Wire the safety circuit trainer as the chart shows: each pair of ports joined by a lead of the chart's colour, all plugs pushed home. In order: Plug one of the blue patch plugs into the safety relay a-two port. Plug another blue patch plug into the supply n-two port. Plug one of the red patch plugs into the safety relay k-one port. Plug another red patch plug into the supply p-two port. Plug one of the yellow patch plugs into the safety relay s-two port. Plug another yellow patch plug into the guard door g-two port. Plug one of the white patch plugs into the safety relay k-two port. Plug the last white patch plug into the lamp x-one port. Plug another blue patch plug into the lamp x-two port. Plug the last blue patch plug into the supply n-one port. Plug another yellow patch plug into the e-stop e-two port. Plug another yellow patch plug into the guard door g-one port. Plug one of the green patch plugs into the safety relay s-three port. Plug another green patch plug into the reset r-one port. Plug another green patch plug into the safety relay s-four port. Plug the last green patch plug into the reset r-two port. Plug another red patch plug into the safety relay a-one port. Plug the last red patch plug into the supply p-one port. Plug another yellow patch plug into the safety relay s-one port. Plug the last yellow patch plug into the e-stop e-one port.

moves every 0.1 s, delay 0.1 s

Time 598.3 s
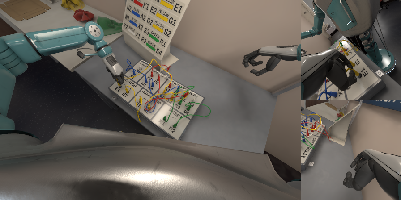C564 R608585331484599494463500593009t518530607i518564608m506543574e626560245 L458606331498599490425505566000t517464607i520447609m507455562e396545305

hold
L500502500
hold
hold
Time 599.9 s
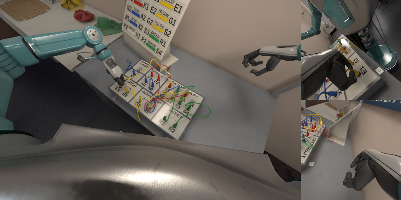C564 R608585331484599494463500593009t518530607i518564608m506543574e626560246 L458609331502600497425503566000t517464606i519447609m507455563e394546303

L499514500501500500500
L499514500
L498514500
L498514500
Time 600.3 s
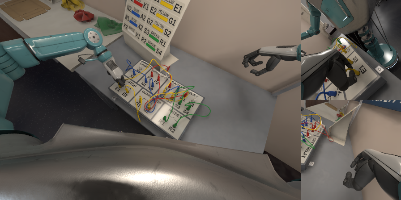C564 R608585331484599494463500593009t518530607i518564608m506543574e626560246 L458611331503600499425503566000t517465606i519447608m507455563e393547303

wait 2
L497508500t502487494i502511494
L497502500t500498501i499497500m500502503e499496500
L497499500t497514503i497480502m500500506
L498495500t498520502i496475501m500502508
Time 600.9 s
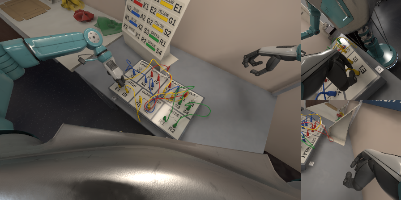C564 R608585331484598494463500593009t518530607i518564608m506543574e626560245 L458611331502600498425503566000t517465606i519447607m507456564e393546302

L500487500t498521501i497477501m499500507
L500480500500499500500t500511500i499489500m499500508
L497477502500495500500m500499505
L495478504499491501500m500500502
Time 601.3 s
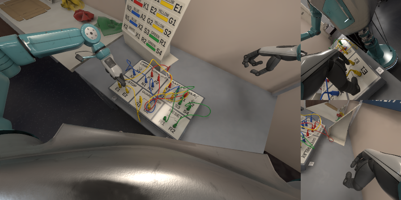C564 R608585331484598494463500593009t518530607i518564608m506543574e626560245 L457606331502600498425502566031t515485608i516421609m506457573e392544302

L492481506498487501500
L490485508498484501500m500500499
L489488509499482501500
L488490509499481501500
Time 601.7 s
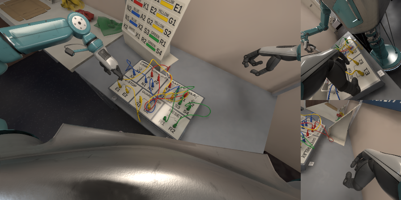C564 R608585331484598494463500593009t518530607i518564608m506543574e626560245 L454598333501600497414502551032t515486608i516421609m506457575e388540299

L487491510498481501500
L487492510498482501500e490492490
L486492511498482501500
L486493510498482501500
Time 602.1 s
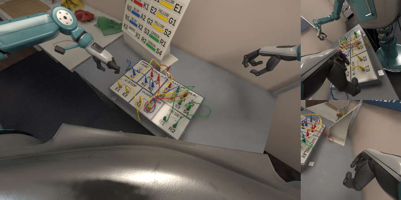C564 R608585331484598494463500593009t518530607i518564608m506543574e626560245 L449594337501600495403502525032t515486608i516421609m506456574e383538294

L486494510498481500500
L486494511498481500500
L485494511498482501500
L485494511498482501500
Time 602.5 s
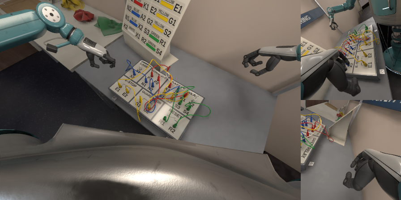C564 R608585331484598494463500593009t518530607i518564608m506543574e626560245 L443591342502600491400502498032t515486608i516421609m506456574e379536290

L485495511498482500500
L485496511499482500500
L485496510499481500500
L485496510498481499500
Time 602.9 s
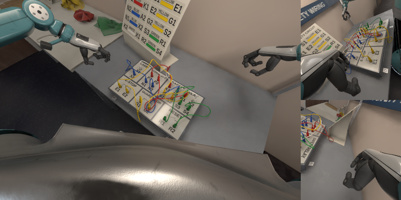C564 R608585331484598494463500593009t518530607i518564608m506543574e626560245 L436589346504599490404501471032t515486608i516421609m506456574e376535286

L485496511498482499500
L485496511498482499500
L485496511499482500500
L485497511499481499500
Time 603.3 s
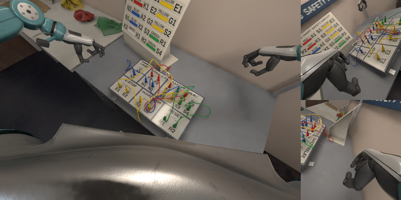C564 R608585331484598494463500593009t518530607i518564608m506543574e626560245 L430587351508599488416500446032t515486608i516421609m506456574e374535282

L485497510498481499500
L485498510498483499500
L486498510499488500500
L488498509500493500500
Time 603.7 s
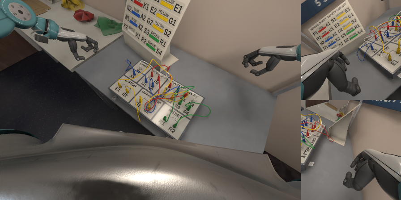C564 R608585331484599494463500593009t518530607i518564608m506543574e626560245 L424585355513598488433500425032t515486608i516421609m506456574e372534279

L492498506
L496500503e500497500
Le500496500
hold
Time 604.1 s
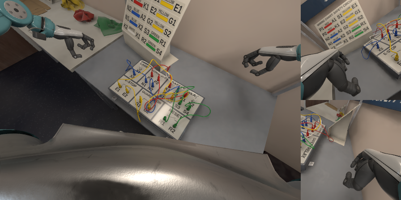C564 R608585331484599494463500593009t518530607i518564608m506543574e626560245 L420585358514598489438500421032t515486608i516421609m506456574e372533279

hold
hold
hold
hold
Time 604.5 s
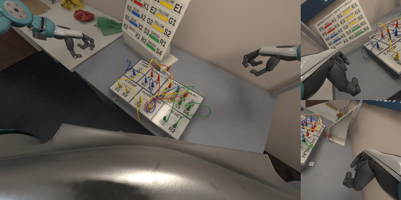C564 R608585331484599494463500593009t518530607i518564608m506543574e626560245 L420585358514598489438500421032t515486608i516421609m506456574e372533279

hold
hold
hold
hold
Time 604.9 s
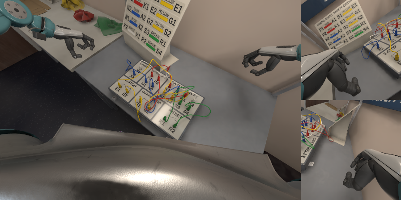C564 R608585331484599494463500593009t518530607i518564608m506543574e626560245 L420585358514598489438500421032t515486608i516421609m506456574e372533279

hold
hold
hold
hold
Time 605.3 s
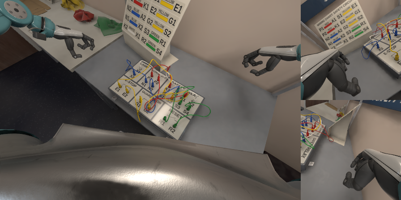C564 R608585331484599494463500593009t518530607i518564608m506543574e626560245 L420585358514598489438500421032t515486608i516421609m506456574e372533279

done
